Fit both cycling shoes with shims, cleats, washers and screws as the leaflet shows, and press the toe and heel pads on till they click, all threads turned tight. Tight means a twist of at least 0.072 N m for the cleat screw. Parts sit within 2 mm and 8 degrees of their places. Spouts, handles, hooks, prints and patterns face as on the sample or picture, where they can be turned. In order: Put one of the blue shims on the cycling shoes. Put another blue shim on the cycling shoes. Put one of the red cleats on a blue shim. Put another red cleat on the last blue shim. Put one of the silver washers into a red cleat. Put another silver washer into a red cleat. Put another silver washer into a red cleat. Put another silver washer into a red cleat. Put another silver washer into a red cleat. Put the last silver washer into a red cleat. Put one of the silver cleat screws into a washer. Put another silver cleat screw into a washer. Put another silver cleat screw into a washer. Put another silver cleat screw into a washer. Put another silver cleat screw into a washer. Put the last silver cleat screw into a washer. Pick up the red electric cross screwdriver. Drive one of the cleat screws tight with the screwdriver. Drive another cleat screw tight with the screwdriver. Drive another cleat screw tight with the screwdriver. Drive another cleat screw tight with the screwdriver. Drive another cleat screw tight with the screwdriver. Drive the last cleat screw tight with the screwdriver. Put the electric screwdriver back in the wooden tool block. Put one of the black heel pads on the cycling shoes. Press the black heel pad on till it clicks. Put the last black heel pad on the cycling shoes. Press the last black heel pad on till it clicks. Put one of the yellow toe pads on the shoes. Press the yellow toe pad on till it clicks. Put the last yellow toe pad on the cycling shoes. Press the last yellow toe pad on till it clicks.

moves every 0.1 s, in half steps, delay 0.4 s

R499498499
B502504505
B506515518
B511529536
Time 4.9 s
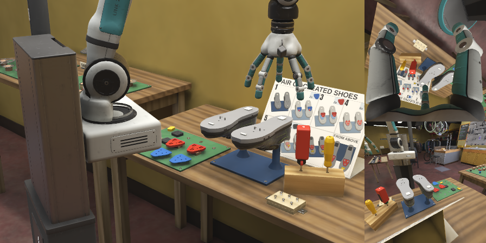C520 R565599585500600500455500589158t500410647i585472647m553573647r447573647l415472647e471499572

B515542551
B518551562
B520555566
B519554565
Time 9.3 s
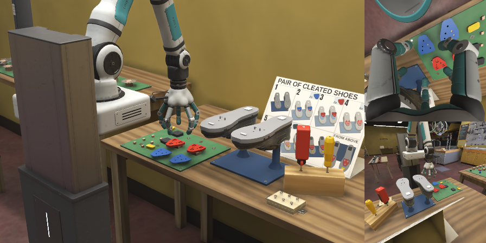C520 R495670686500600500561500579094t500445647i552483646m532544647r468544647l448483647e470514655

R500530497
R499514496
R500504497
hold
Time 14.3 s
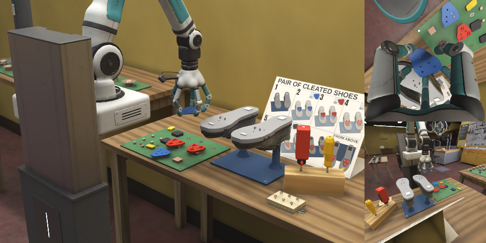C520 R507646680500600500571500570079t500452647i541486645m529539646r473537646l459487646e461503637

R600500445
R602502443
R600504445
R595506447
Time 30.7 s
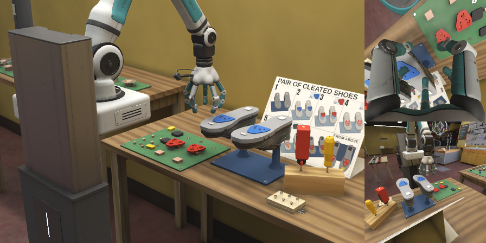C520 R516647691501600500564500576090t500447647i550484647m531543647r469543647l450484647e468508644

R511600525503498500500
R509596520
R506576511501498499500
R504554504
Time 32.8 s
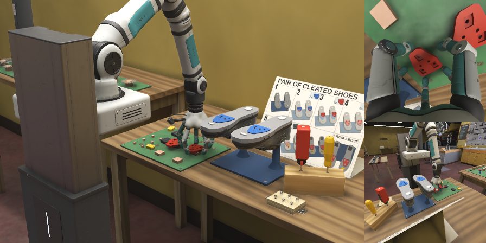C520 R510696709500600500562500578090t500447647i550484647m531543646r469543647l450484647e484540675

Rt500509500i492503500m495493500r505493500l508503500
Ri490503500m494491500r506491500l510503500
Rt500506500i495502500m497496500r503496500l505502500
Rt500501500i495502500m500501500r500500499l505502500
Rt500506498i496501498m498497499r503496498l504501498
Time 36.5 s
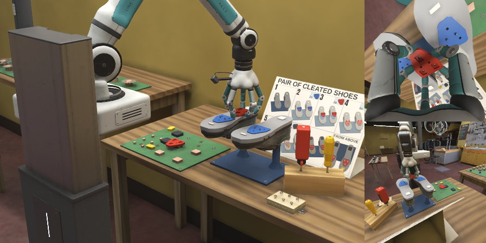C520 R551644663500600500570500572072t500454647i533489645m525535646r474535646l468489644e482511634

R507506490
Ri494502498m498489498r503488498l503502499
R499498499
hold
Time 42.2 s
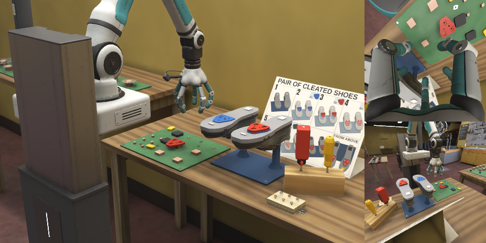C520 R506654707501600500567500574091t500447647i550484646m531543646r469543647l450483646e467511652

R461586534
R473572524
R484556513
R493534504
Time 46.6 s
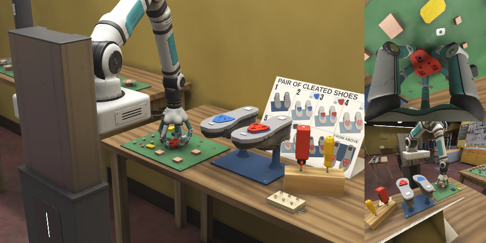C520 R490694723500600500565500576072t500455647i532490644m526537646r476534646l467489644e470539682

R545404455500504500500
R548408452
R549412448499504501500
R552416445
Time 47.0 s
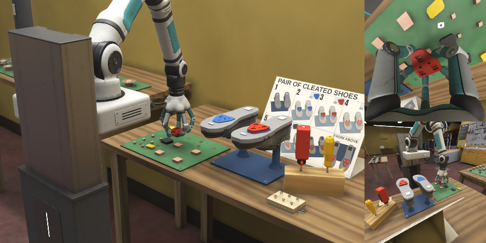C520 R493680720500600500565500576072t500455647i532489645m526537646r476534646l467489644e469529674

R556422440500502500500t500513496i495500498r504490497
R561430436500502500500
R568446429499504499500
R573462423499504499500
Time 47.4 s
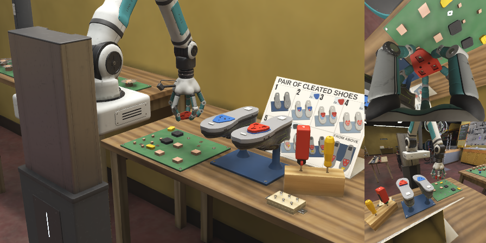C520 R504658708500600500568500574072t500455647i532489645m526537646r476534646l467489644e468513655

R578480422i496501499m495487497l505501499
R575496425500502500500
R559508438
R542512455
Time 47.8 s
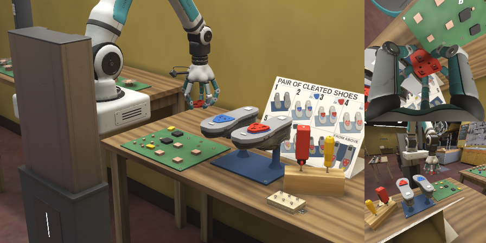C520 R518645694500600501569499572072t500454647i532489644m526536646r476533646l467489644e469508643

R523510474
R508506489499500499500
R500504497
hold
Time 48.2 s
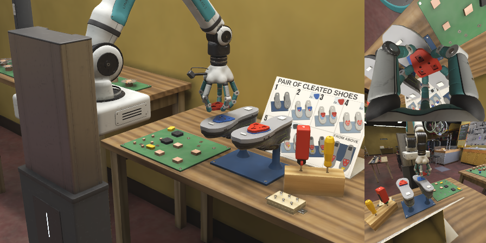C520 R532645680499600501570500572072t500454647i532489644m526536646r476533646l467488645e475509639

hold
hold
hold
hold
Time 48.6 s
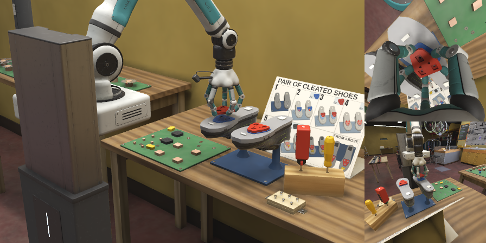C520 R534646678500600500570500572072t500454647i532489644m526536646r476533646l467488645e476509639

R500498497
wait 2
Rr503490498l505501498
hold
R499500499500498500500
R499504499500494500500
R500510497500488500500
R499514496500484500500
R499516496
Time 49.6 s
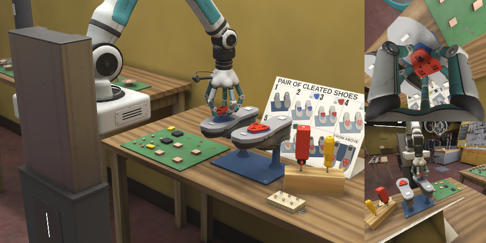C520 R534646678500600500570500572072t500454647i532489644m526536646r475533646l467488644e476510639

R499516499
R499514499
R499512499t500510498m496491498r503493498l504501499
R500506497t500503499i499500499m499497499r501498499l501500499
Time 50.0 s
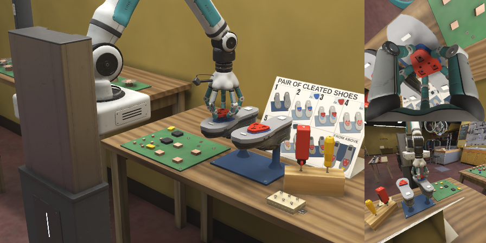C520 R534649678500600500563500578072t500454647i532489644m526536646r475533646l467488644e477511640

Rt500499500i501500500m501500500r499500500l499500500
R500500497r499501500
Ri501500500m500501500l499500500
Rt500499500m501501500r499501500
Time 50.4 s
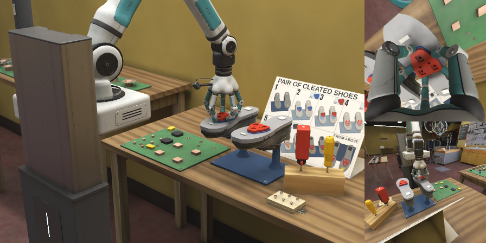C520 R534652678500600500563500578072t500454647i532489644m526536646r475533646l467488644e479512641

Rt500497500i503499500m502503500r498502500l497499500
Rt500493500i509497501m504506500r494507500l491497501
Ri512496501m505506500r494508500l488497501
Ri511497502m504506500r494508500l489497502
Rt500501499i507498501m503504500r496506500
Rt500503500i504499501r497504500
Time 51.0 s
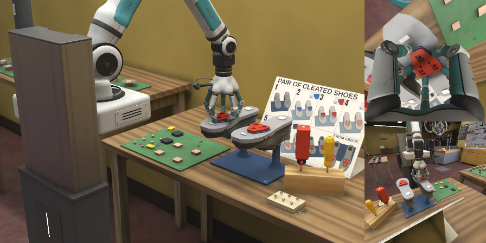C520 R534652678500600500563500578080t500449647i537488645m529539646r473536646l463487645e479512641

Rt500503500m499498501r501500501
Rt500503500i497501500m496495500r504495500l503502500
Rt500507499i491503499m492490499r508489499l509503499
R499498499t500501500i502500500m498497500r502498500l498500500
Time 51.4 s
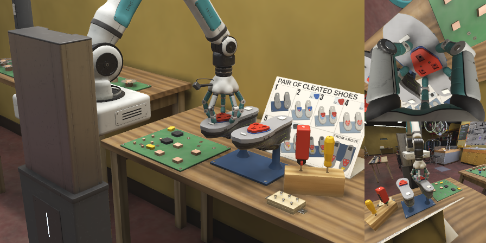C520 R534652678500600500563500578093t500447646i547485646m533545646r468544646l454484646e479512641

R499482499t500498500
R500466497m502503501
R500458497i503499500m501502500
R500460497r499501500
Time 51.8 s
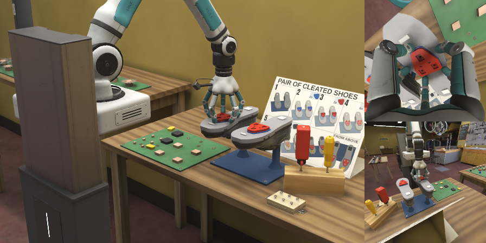C520 R534652678500600500563500578078t500452646i542486646m528539646r473537646l458486646e479512641

R499474499
R499490499
hold
hold
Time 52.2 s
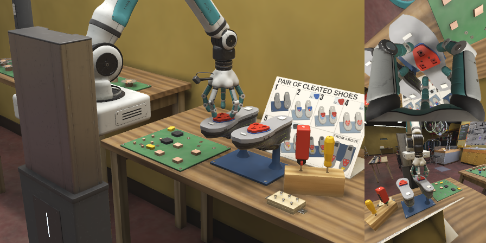C520 R534645678500600500563500578085t500449646i548484646m530541647r471541647l452484646e475509638

hold
Rt500494502i510497502m504505502r497505502l490497502
Rt500481504i530490501m511515503r489515503l470490501
Rt500470502i544485495m516521502r485521502l456485495
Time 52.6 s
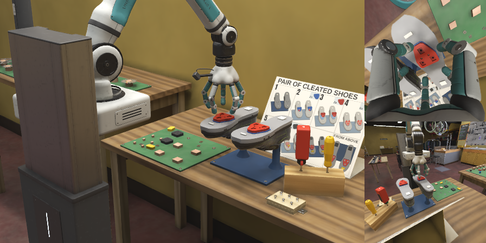C520 R534644678500600500563500578086t500449646i549484646m530541647r470541647l452484646e474508638

Rt500469498i546485487m519526498r481526498l453485487
Ri535489483l464488483
Ri519494488l481494488
Ri511496491l492497493
Rt500498499i506498495l496499497
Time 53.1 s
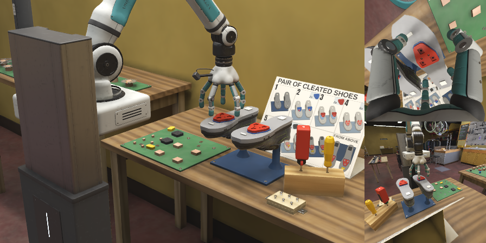C520 R534644678500600500563500578129t500425650i583473647m542558650r458558650l417473647e474508638

Rt500505500m499499500r501499500l495498495
R499494499t500510500m497496500r503496500
R497490503t500512500m495493500r505493500l497499497
R493488513t500510500m494492500r506492500
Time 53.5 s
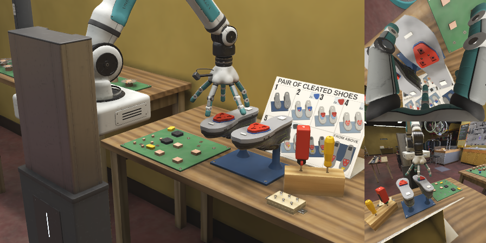C520 R534644678500600500563500578158t500411647i610464631m552572647r448572647l392465634e474508638

R489490520t500507500m494492500r506492500
R485492530500504500500t500505500m494492500r506492500
R482492535500510500500t500504500m494492500r506491500
R482494538500514500500t500505500m494492500r506491500
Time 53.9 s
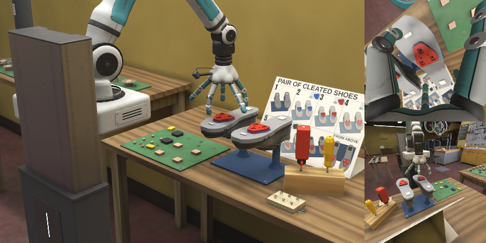C520 R534642679500600500563500578146t500422647i612463629m548567647r452566647l388463629e474508638

R482496538500518500500t500506500m494491500r506491500
R480498537501520501500t500507500m494491500r506491500
R482498535501520501500t500507500m494491500r506491500
R483498534501518499500t500507500m493491500r507491500
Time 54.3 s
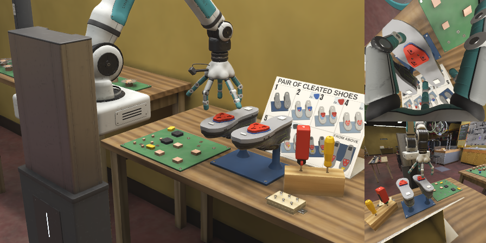C520 R530641687500600500568500573122t500429647i612463629m540555647r460555647l387463629e472508641

R483500534501518499500t500508500m493491500r507491500
R483504534500518500500t500508500m493491500r507491499
R485508533500520500500t500508500m493491496r507491495
R485512533501520501500t500509500m493490492r507490491
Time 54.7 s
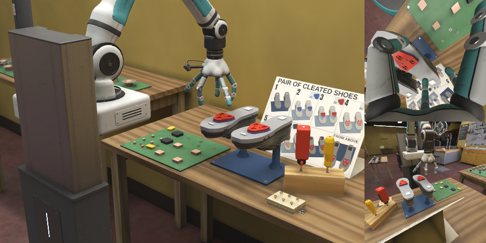C520 R526641695500600500578500563099t500438647i612463629m533545647r467544647l387463629e471509644

R485514530501518501500t500510500m493491489r507491489
R485518527500518500500t500511496m494491489r506492490
R487520527501520499500t500511492m494492493r506492494
R489524525501520499500t500511489m494491496r506491497
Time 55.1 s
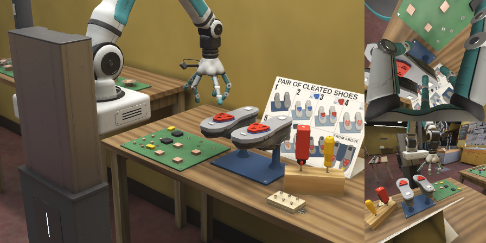C520 R523642702500600500585500552077t500447647i612463629m525535645r475534644l387463629e471510647

R489528523500518500500t500510489m494492499r506492499
R489530520501518501500t500510493m497495499r503495499
R490530518503518500500t500509497m497496500r503496500
R490532516500520500500t500507499m498497500r502497500
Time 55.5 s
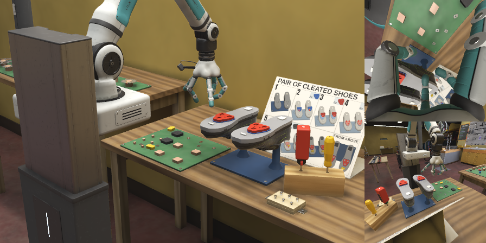C520 R520647709500600500592500540049t500461641i612463629m517524633r483524633l387463629e472513652

R492532514500520500500t500506500
R493534513500518500500t500505500
R493534513501518499500t500501500
R493536510501520499500t500505497i498501502m497495497r503496497l502501502
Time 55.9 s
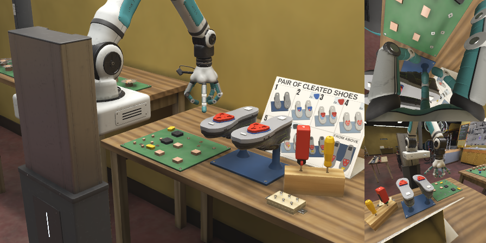C520 R518654714500600500597500525029t500474633i612463629m512517633r488517633l387463629e474518659

R494536509501520501500t500501500i501500500m499500500r501500500l500501500
R494536509501518501500t500502499i500500499m499498499r501498499
R496536510500518500500t500506497i497501503m497496497r503496497l504501503
R494536509501518499500t500501501i501500499m501501501r499501501l499499499
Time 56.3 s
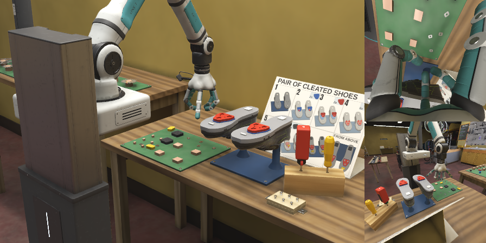C520 R516662717501600500599500510023t500478632i612464630m511515632r489515632l388463629e476523664

R494536509501520499500
R496536507500520500500
R496536507500518500500i503499497m501502501
R496536507500518500500
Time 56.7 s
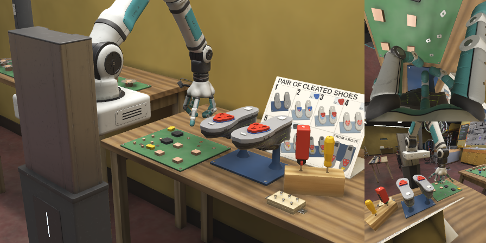C520 R515669719500600500600500498015t500483630i610465632m509512630r491512630l389464631e477527667

R494538509501518499500
R496540507503518500500
R494542506501516501500
R497540506500512500500
